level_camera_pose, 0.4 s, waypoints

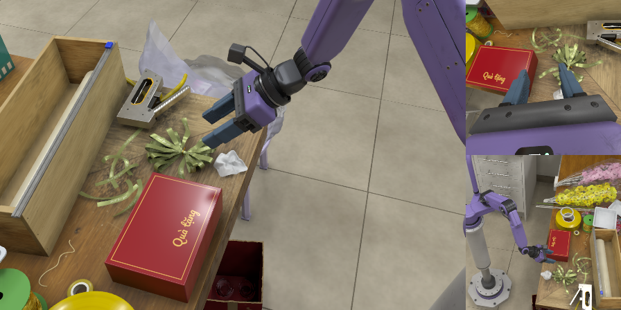R -38 571 567, -76 65 -4, -4 2 100, 54. Camera 1465, 0 75 66, 100 0 0
R491643392424565496496502600054

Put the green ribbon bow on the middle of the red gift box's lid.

R480659408427565520527501596051
